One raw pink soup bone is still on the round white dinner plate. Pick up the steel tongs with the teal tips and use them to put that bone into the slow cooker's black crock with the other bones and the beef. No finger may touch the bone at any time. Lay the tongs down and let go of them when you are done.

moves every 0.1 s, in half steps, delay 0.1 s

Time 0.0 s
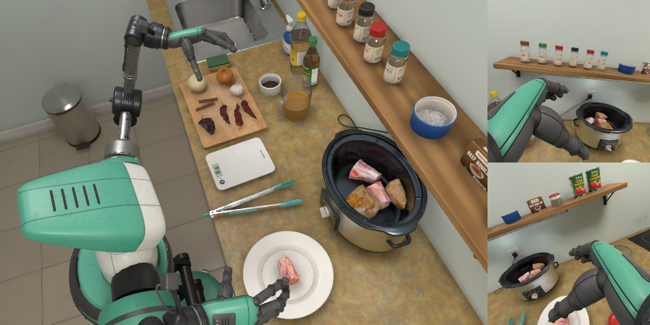C554 R489694320532556576594487470096t515488623i521606624m504606625r487607622l472604602e450740241 L468678461559560447421532448096t515512623i521394624m504394625r487393622l472396602e385735487

hold
R498494500e498494500 L498494500
R496480498e494480498 L496478498e512488500
R494462498500500498500e484462494 L494460496e524474498
R496450498e468444489 L496450496502500498500e536466497
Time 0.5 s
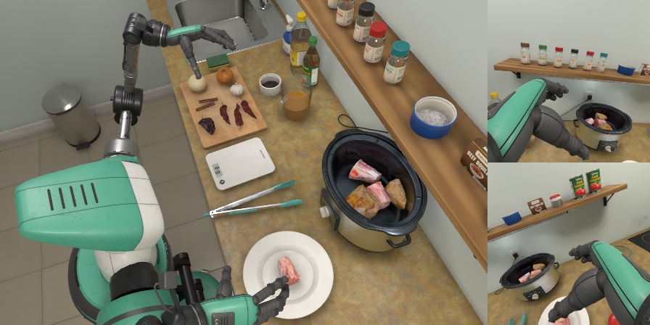C554 R489692320532556576594487470096t515488623i521606624m504606625r487607622l472604602e449738241 L468675461559560447421532448096t515512623i521394624m504394625r487393622l472396602e386734487

R498450500e468442489 L498450498e528462496
R500456500e482452494 L500458500500500500500e514462496
R500462502e494460498 L500462502e504464496
R502462502e492460498 L502464502e506464496
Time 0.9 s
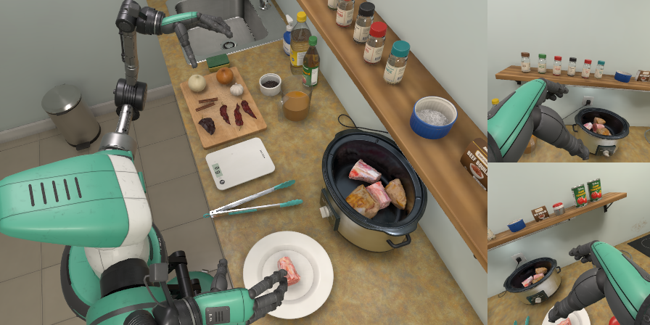C554 R488682320532556576594487470096t515488623i521606624m504606625r487607622l472604602e443727239 L467665460560560447421533448096t515512623i521394624m504394625r487393622l472396602e391726486

R502462502e490458498 L504462502e508464496
R502464500e492460498 L504464500e508464496
R504466500e494464498 L504468500e510468496
R504478500500500502500e512478504 L504478500500500502500e504476496
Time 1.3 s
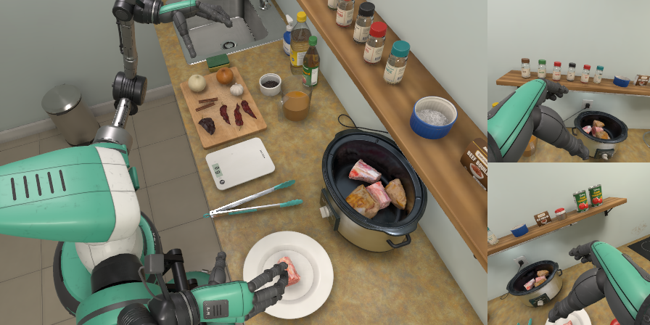C554 R488673320532556576594487470096t515488623i521606624m504606625r487607622l472604602e440716238 L468657461560560447421533448096t515512623i521394624m504394625r487393622l472396602e393717485

R504492502e520494506 L504492500e502488498
hold
hold
R500498498
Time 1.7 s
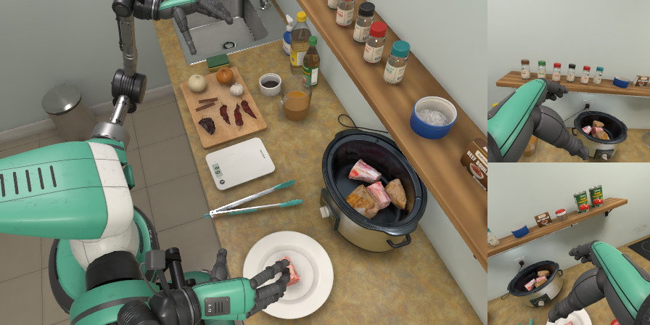C554 R489672321532556576595487470096t515488623i521606624m504606625r487607622l472604602e443716239 L468656461559561447421532448096t515512623i521394624m504394625r487393622l472396602e394716484

hold
hold
Lr500504501
Li501500500m501500500r500524499l501512505
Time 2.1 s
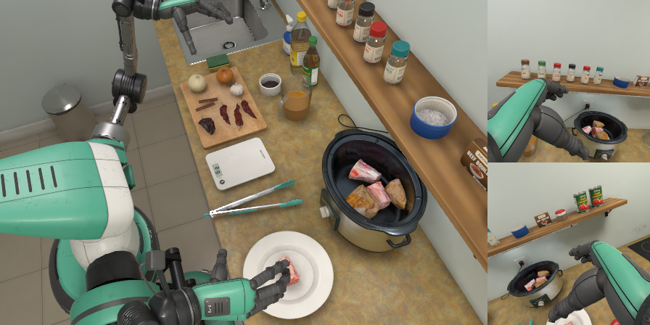C554 R489672320532556576594487470096t515488623i521606624m504606625r487607622l472604602e443716239 L468656461559560447421532448096t515512623i521394624m504394625r487394622l472396602e394716484

Li502500500m502500500r501558481l504543504
Lr502561455l507563481
Li502500500r503540449l506551455
Lr502512463l503524457
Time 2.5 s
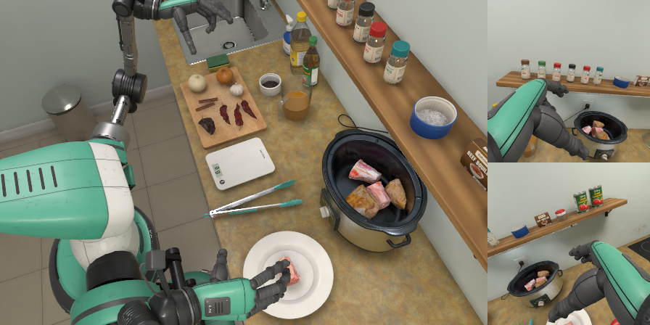C554 R489672320532556576594487470096t515488623i521606624m504606625r487607622l472604602e443716239 L468656461559560447421532448096t515512623i523395624m506394625r489459583l478459587e394716484

Ll500502474
Lr500500495l500499492
L500502500t500497501i500507501m500504500r500500498l501500496
L500508496502504500500t500491501i500512501m500509500
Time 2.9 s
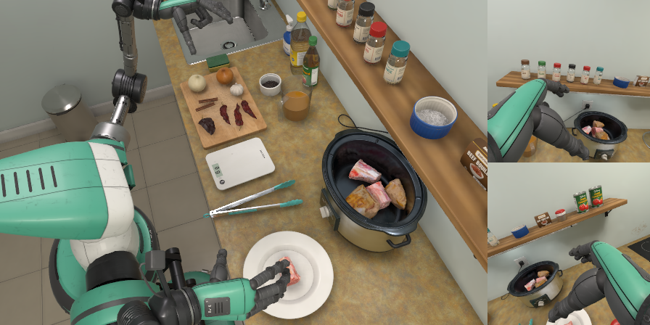C554 R489672320532556576594487470096t515488623i521606624m504606625r487607622l472604602e443716239 L468656461559560447421532448096t515512623i524396625m506394625r490460567l479461561e394716484

L498520492504510500500t500489501i500514501m500512500r500500499
L498538486508518502500t500489500i500512500m500512500
L500556482510526502500t500489500i500511500m500512500
L500568476512530502500t500487500i500511500m500512500e484546500
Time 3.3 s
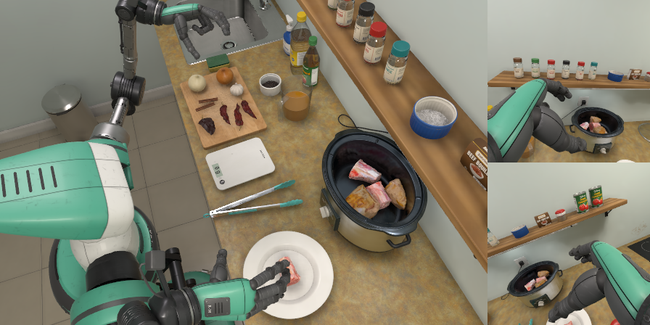C554 R489672320532556576594487470096t515488623i521606624m504606625r487607622l472604602e443716239 L468664458552564443415534459072t515498624i524413626m506409625r490460566l479461560e390721485

Re502500498 L498574474514534502500t500486500i500511500m500512500
L501578470514536502500t500488500i500505500m500512500
L501582470514538504500t500496500i500505500m500505500
L499578470514538504500t500497500m500505500
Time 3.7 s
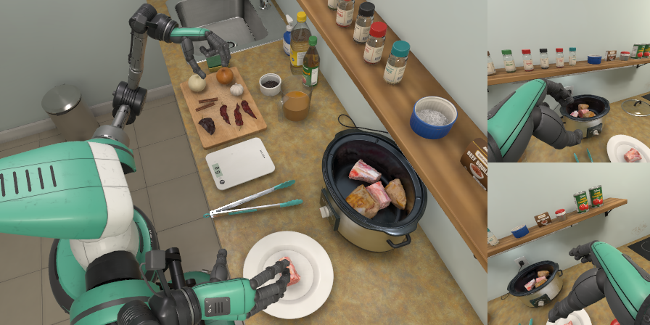C554 R489672320532556576594487470096t515488623i521606624m504606625r487607622l472604602e443716239 L467681452536570439408535485047t515484624i524422626m506423625r490460566l479461560e390732484

L498578472514536502500t500497500
L500578472514534502500t500496500i500502500m500503500
L498578472514536502500t500501500i500501500m501501500
L498578472514536504500t500499500
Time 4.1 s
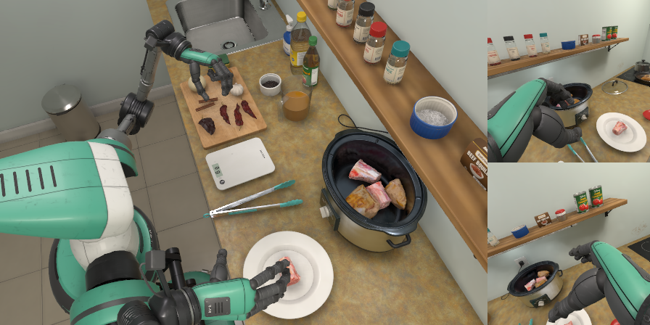C554 R489672320532556576594487470096t515488623i521606624m504606625r487607622l472604602e443716239 L466695447522576438406534509041t515482624i524425626m506425625r490460566l479461560e392740482

L499580470514536504500
L501578470514536502500
L500578472514536502500
L498578472514534502500
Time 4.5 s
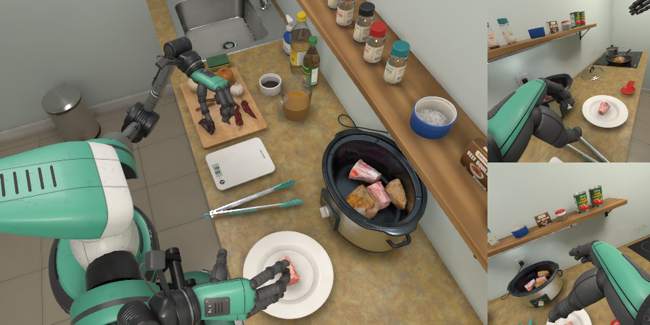C554 R489672320532556576594487470096t515488623i521606624m504606625r487607622l472604602e443716239 L465715440503583444413530540041t515482624i524425626m507425625r490460566l479461560e395750477

L499578470514534502500
L499580470514536504500
L499580470516536504500
L499580470514536502500e498510492
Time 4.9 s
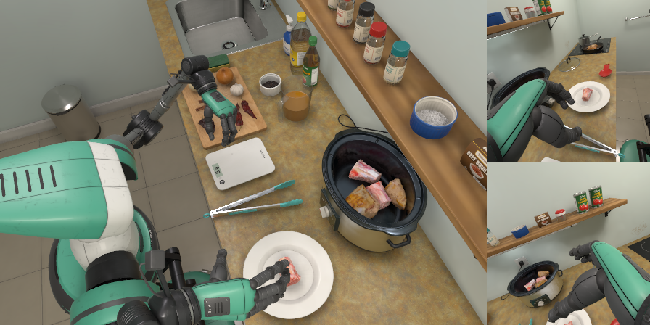C554 R489672320532556576594487470096t515488623i521606624m504606625r487607622l472604602e443716239 L464732434487588454426522564041t515482624i524425626m507425625r490460566l479461560e396756474

Re498500500 L499578468514534502500e492498500
L499580470514534502500e498502498
L497582470514536502500e508508494
L499580470514536502500e508500500
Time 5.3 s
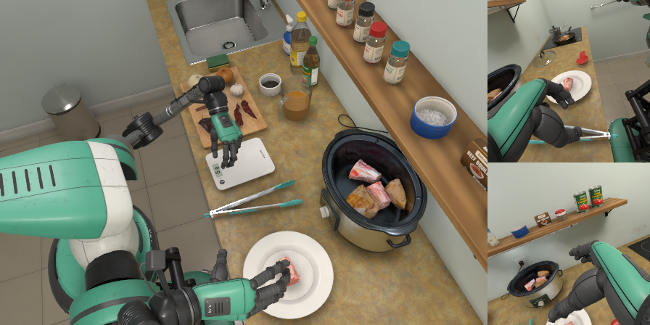C554 R489672320532556576594487470096t515488623i521606624m504606625r487607622l472604602e443716239 L463749428476592468445514583041t515482624i524425626m507425625r490460566l479461560e396757473

L499578470514534502500e510500498
L497578470512532502500e514510490
L497578470512532500500e514506492
L496578472510528500500e510502496
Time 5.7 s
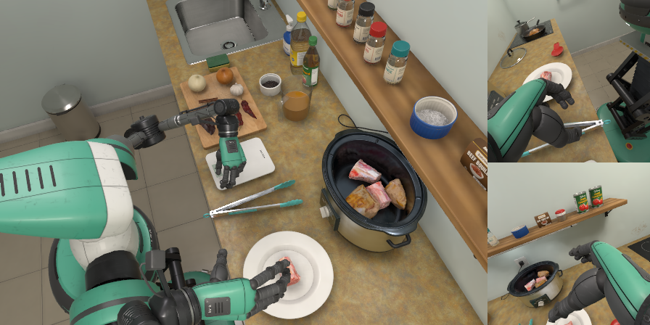C554 R489672320532556576594487470096t515488623i521606624m504606625r487607622l472604602e443716239 L462766422468594484467505594041t515482624i524425626m507425625r490460566l479461560e399757472

L496578476508520500500e504508494
L498574478506512500500
L498570482
L498562486
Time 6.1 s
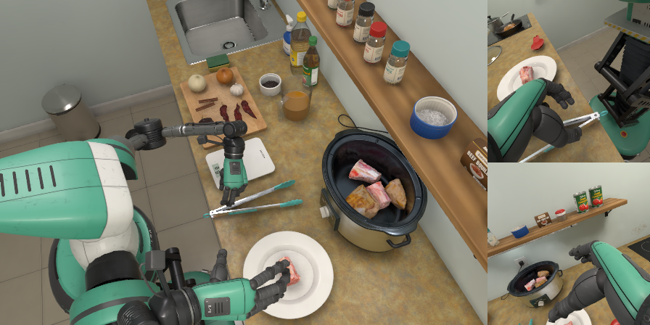C554 R489672320532556576594487470096t515488623i521606624m504606625r487607622l472604602e442716239 L461782417467594492478500598041t515482624i524425626m507425625r490460566l479461560e399760470

L496552490500500500500
L498534494
L500520496
L500508498
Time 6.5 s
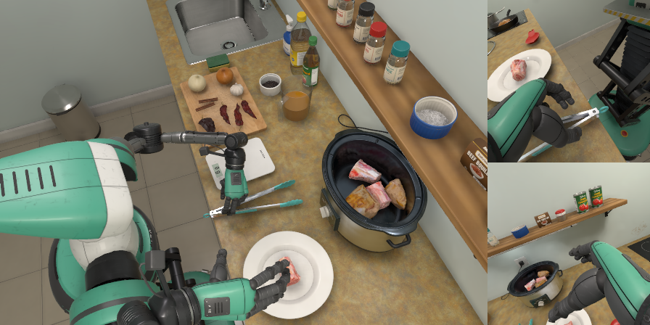C554 R489672320532556576594487470096t515488623i521606624m504606625r487607622l472604602e442716239 L461789416466594492478500598041t515482624i524425626m507425625r490460566l479461560e397762469

hold
hold
L498506498
L498516494
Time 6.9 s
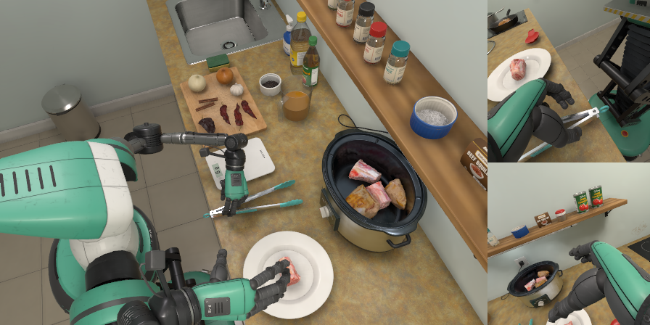C554 R489672320532556576594487470096t515488623i521606624m504606625r487607622l472604602e442716239 L461791415467594492478500598041t515482624i524425626m507425625r490460566l479461560e397763469

L496528492
L496532492
L498526494
L500518498
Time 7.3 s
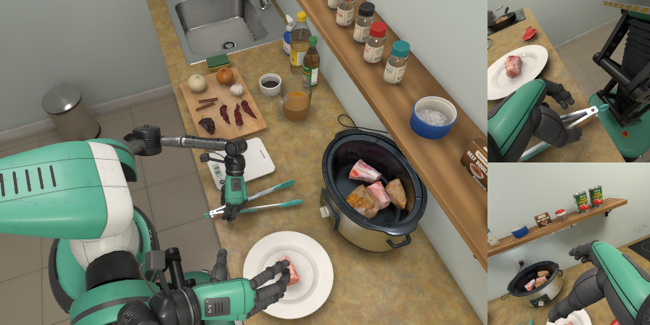C554 R489672320532556576594487470096t515488623i521606624m504606625r487607622l472604602e442716239 L460796414466594492478500598041t515482624i524425626m507425625r490460566l479461560e396764468

hold
hold
hold
L498502500
L498506500
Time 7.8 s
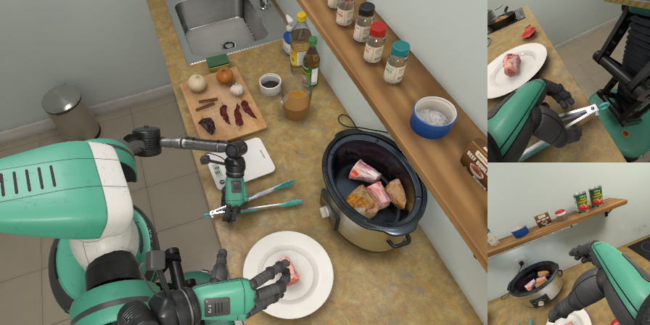C554 R489672320532556576594487470096t515488623i521606624m504606625r487607622l472604602e442716239 L460798414467594492478500598041t515482624i524425626m507425625r490460566l479461560e395765468

L500510500
L500510500
L500500500m499499500
hold
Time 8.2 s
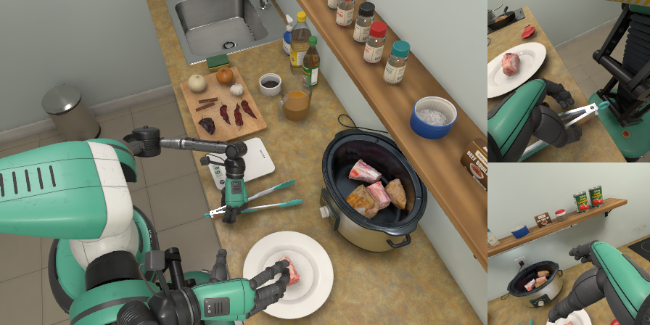C554 R489672320532556576594487470096t515488623i521606624m504606625r487607622l472604602e442716239 L460799414467594492478501598041t515482624i524425626m507426625r490460566l479461560e395765468

Lm499498501
hold
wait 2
L500496500
L500492500
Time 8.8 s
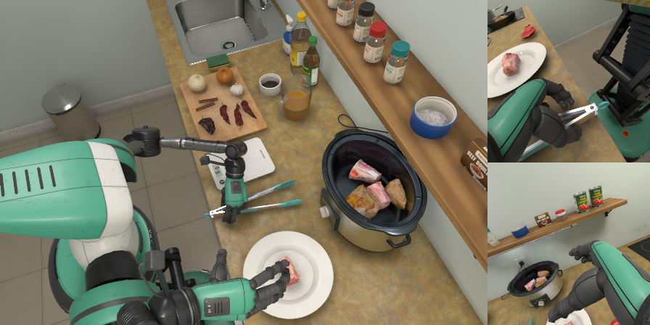C554 R489672320532556576594487470096t515488623i521606624m504606625r487607622l472604602e442716239 L460799414467594492478500598041t515482624i524425626m506425625r490460566l479461560e395765468

hold
hold
Lm500501500
hold
Lt500497500i500504500m500503500
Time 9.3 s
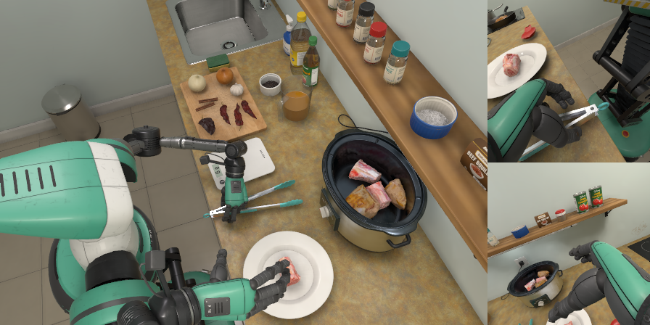C554 R489672320532556576594487470096t515488623i521606624m504606625r487607622l472604602e442716239 L460798414467594492478500598041t515482624i524425626m506425626r490460566l479461560e395765468

Lt500495500i500506500m500505500
Li500506500m500506500
Lt500495500i500506500m500506500
Lt500496500i500506500m500506500
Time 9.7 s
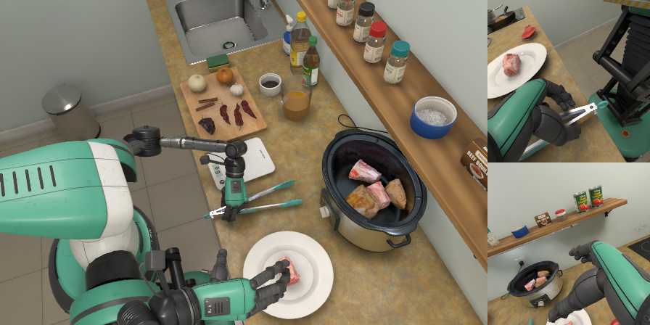C554 R489672320532556576594487470096t515488623i521606624m504606625r487607622l472604602e442716239 L460798414467594492478500598031t515477624i524432626m506431626r490460566l479461560e395765468

Lt500496500i500506500m500506500
Lt500499500i500506500m500503500
Lt500497499i500502499m500502499
Lt500492498i499503499m500503498r500499498l500499498
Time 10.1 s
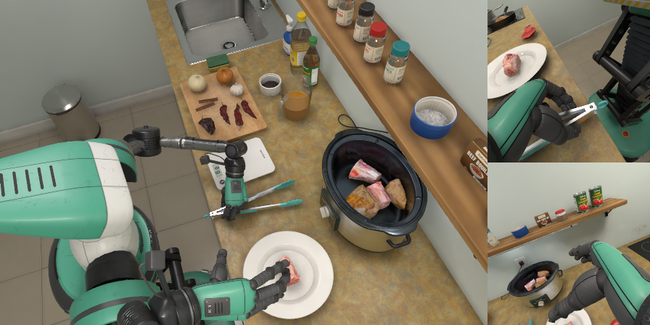C554 R489672320532556576594487470096t515488623i521606624m504606625r487607622l472604602e442716239 L460798414467594492478500598026t515477625i524436626m506434626r490460566l479461560e395765468

Lt501488497i499503498m500504498r500500497l500500497
Lr500500497
Li499505499r500500497l501500497
Lm500505498r500500497
Lr500500497l501499498
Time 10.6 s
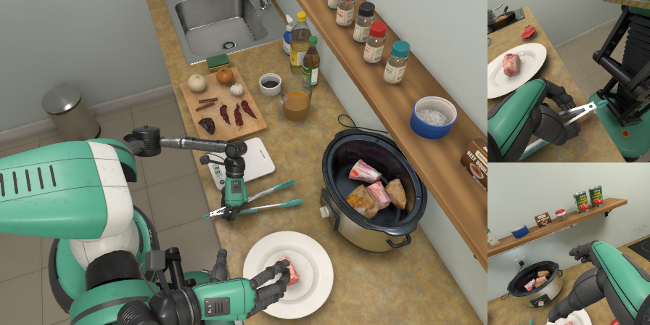C554 R489672320532556576594487470096t515488623i521606624m504606625r487607622l472604602e442716239 L460798414467594492478500598025t515475624i523436626m506434625r490460562l479461556e395765468

Lr500500497l500500498
L500498500
L502492500500500502500r500499497l500500498
L502482500500500506500
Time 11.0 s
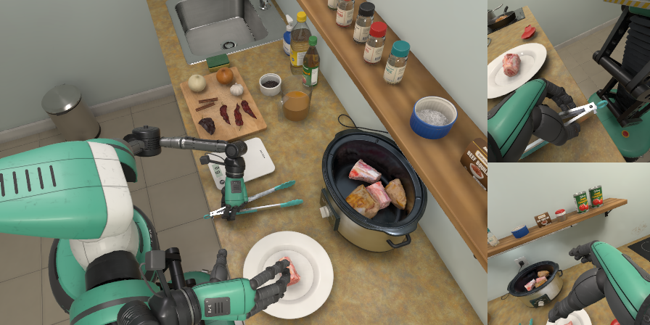C554 R489672320532556576594487470096t515488623i521606624m504606625r487607622l472604602e442716239 L460797414466594492478500598024t515475624i523436626m506434625r491460559l479460554e396765468

L504470500498500514500
L508458500496498520500r499499498l500499499
L510442500492498528500
L510428500491498534500e550480497
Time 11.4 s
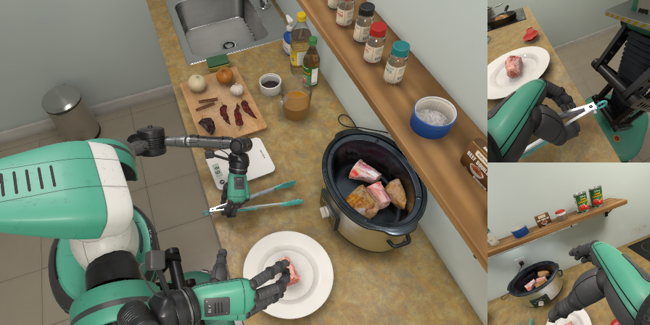C554 R489672320532556576594487470096t515488623i521606624m504606625r487607622l472604602e442716239 L461789414454588489477500597024t515475624i523436626m506434625r490459557l479459552e402764467

L512424498491496536500t501490498r500498499l500499499e552464507
L514424498491496536500e548454513
L516424498489494536500e546452511
L518422498489494536500e542460503
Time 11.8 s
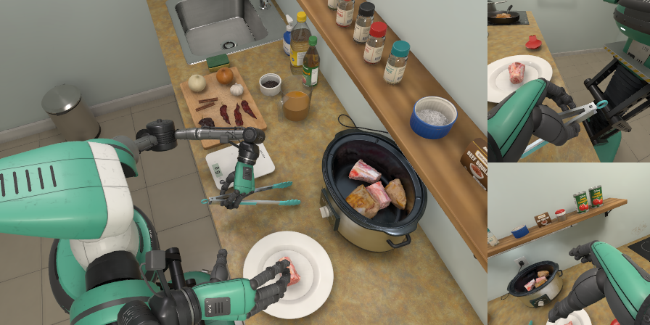C554 R489672320532556576594487470096t515488623i521606624m504606625r487607622l472604602e442715238 L463772413433572482474500597024t515475624i523436626m506434625r490457556l478458551e413755468

L520424496487492536500e538462501
L520428496487492536500e534470497
L526428498489490532500e532476493
L530430501492488526500
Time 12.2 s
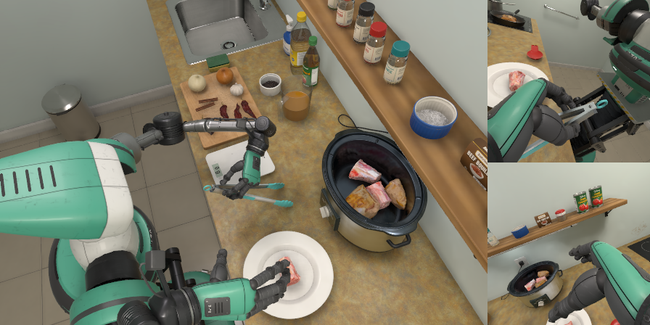C554 R489672320532556576594487470096t515488623i521606624m504606625r487607622l472604602e442716239 L467756412418551473469500595024t515475624i523436626m506434625r490457556l478458551e420749467

L538430505494486518500
L546432509494484514500
L554434511496480510500
L558438513496478508500
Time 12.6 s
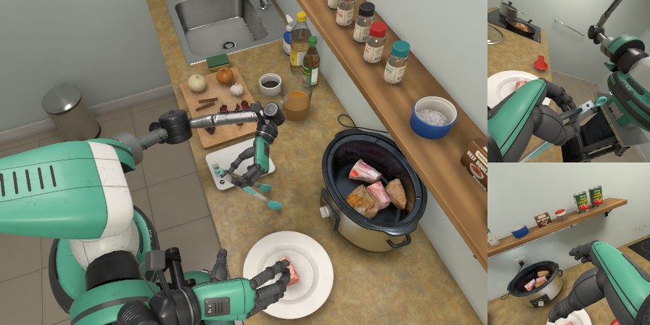C554 R489672320532556576594487470096t515488623i521606624m504606625r487607622l472604602e442716238 L476741413417540461458500591024t515475624i523437626m506434625r490457556l478458551e427744465

L562442515496474506500
L564446513496470504500
L562450507498468504500
L556454495498468504500
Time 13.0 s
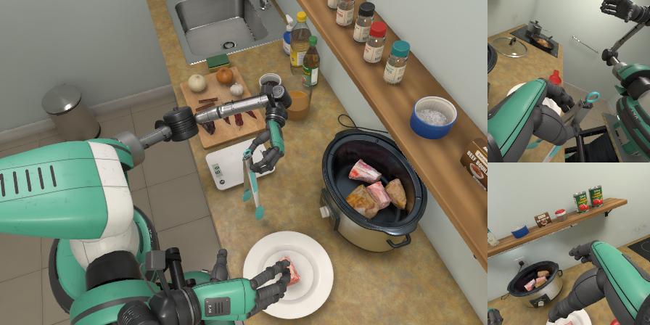C554 R489672320532556576594487470096t515488623i521606624m504606625r487607622l472604602e442715238 L490730414425536444440500580024t515475624i523437626m506435625r490457556l478458551e432738463

L544458479498466502500
L535462465498464502500
L525468446500462502500
L517472432500462500500
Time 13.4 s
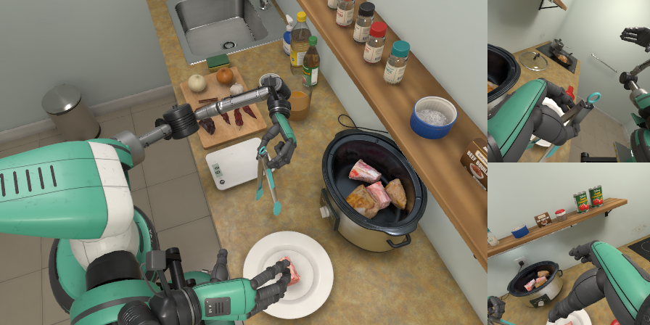C554 R489672320532556576594487470096t515488623i521606624m504606625r487607622l472604602e442716238 L499722407441534427422499562024t515475624i523437626m506435625r490457556l478458551e430738464

L513474424500462500500
L511476420500462502500
L511480420500460502500
L511482418500460500500
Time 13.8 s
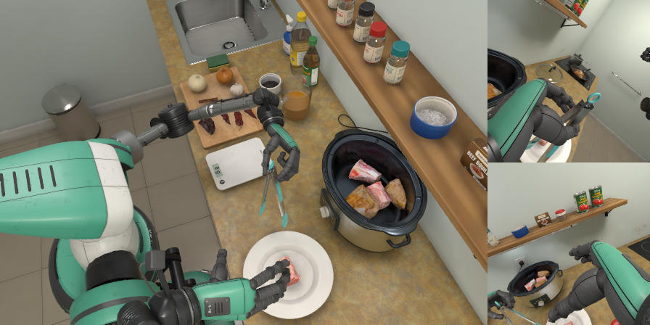C554 R489672320532556576595487470096t515488623i521606624m504606625r487607622l472604602e442716238 L503717390463535414408499539024t515475624i523437626m506435625r490457556l478458551e426739467

L511490418500460500500
L511494416500460500500
L509500416500460500500e502464508
L509504418500460500500e512458502
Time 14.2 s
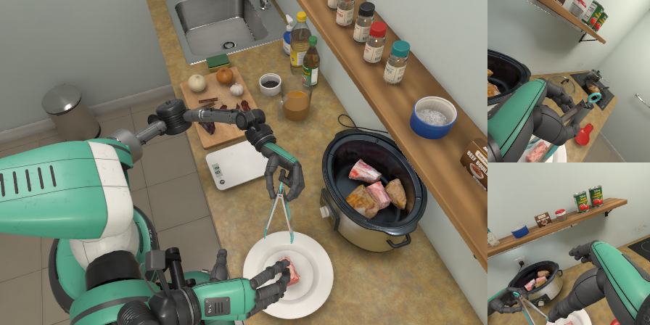C554 R489672320532556576594487470096t515488623i521606624m504606625r487607622l472604602e442716239 L506715373489535407401499511024t515475624i523437626m506435625r490457556l478458551e426735469

L507506420502462500500e524464490
L507508420502464500500
L507504430500470500500t503490498i500505498m500504499
L505504444500474500500
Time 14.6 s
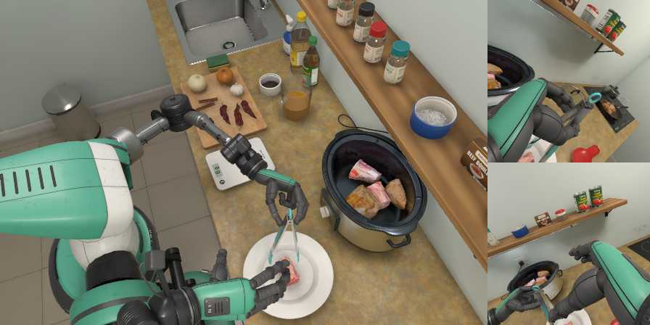C554 R489672320532556576594487470096t515488623i521606624m504606625r487607622l472604602e442715238 L509716357513535407401500486024t515475624i523437626m506435625r490457556l478458551e432730465

L503502462500482500500
L502500476500488500500
hold
hold
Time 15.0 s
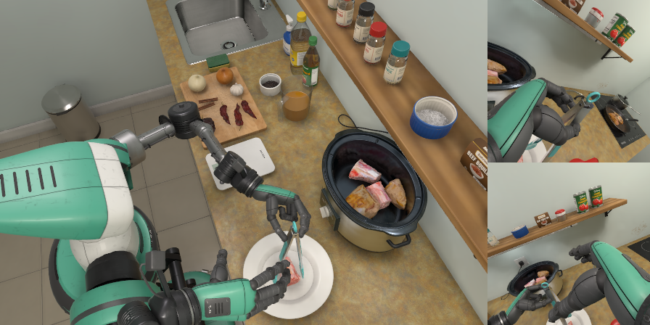C554 R489672320532556576594487470096t515488623i521606624m504606625r487607622l472604602e442715238 L510716352522534409403500476024t516475624i524437625m506435625r490457556l478458551e436732460

L498500500
hold
hold
hold
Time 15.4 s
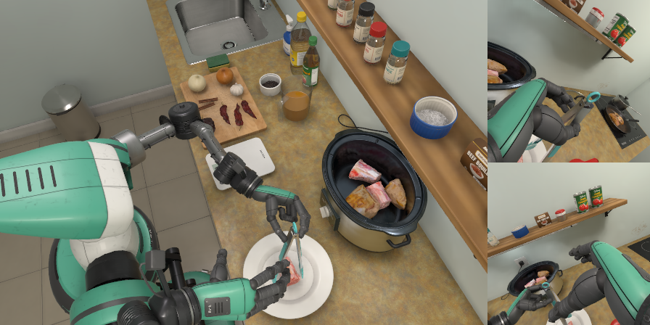C554 R489672320532556576594487470096t515488623i521606624m504606625r487607622l472604602e442715238 L510716351522534409403500476024t516475624i524437625m506435625r490457556l478458551e437732460

L504502500t501491498
L508506500t501492499i500504499
L514514502m500503499
L516520502
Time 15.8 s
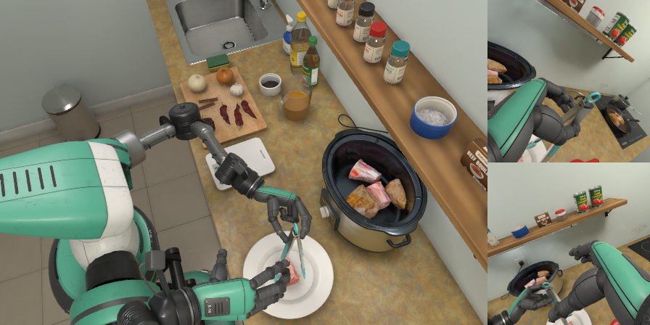C554 R489672320532556576594487470096t515488623i521606624m504606625r487607622l472604602e442715238 L512717351522535409403500477024t515475624i524437625m506435625r490457556l478458551e437733459

L514530502t502493498i499503499r500500501l500500501
L508536502
L504544502e492518502
L502546502
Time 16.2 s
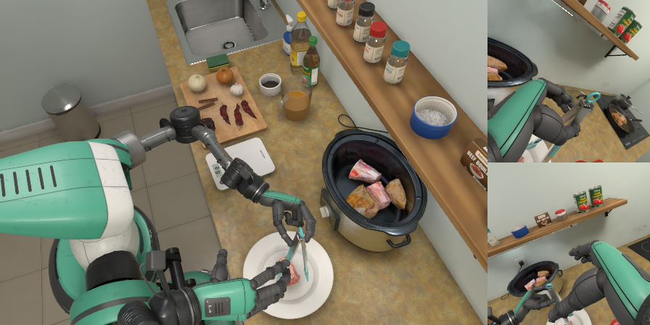C554 R489672320532556576594487470096t515488623i521606624m504606625r487607622l472604602e442715238 L514725352522535409403500476024t516475624i524436625m506435625r490457557l478458552e436736459

L500544500t501493499
L498540500r500501501
L498530500
L500520500
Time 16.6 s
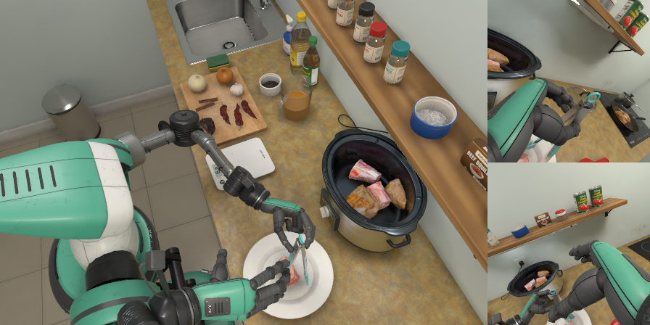C554 R489672320532556576594487470096t515488623i521606624m504606625r487607622l472604602e442716239 L514733352522534409403500477024t516475624i524437625m506435625r490458558l478458552e434741459

hold
hold
hold
hold
L500510500t497494499i500502500m499502500l501501501
